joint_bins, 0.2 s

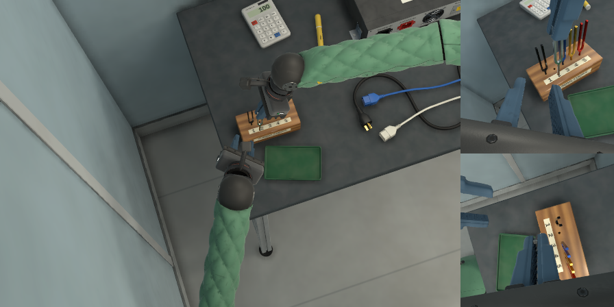R joints -34 131 31 100 -52 54 -14, 815 -376 197, 28 26 -93, 65 -76 -2, 4. L joints 78 11 -64 92 68 -60 164, 822 -287 182, 33 -74 -58, -92 -12 -36, 30. Torso joints 515. Camera 475 180 1757, 22 -26 -94, -89 -45 -8

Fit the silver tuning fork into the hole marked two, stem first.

122 129 129 120 127 134 115 0 128 128 128 128 128 128 128 70 128
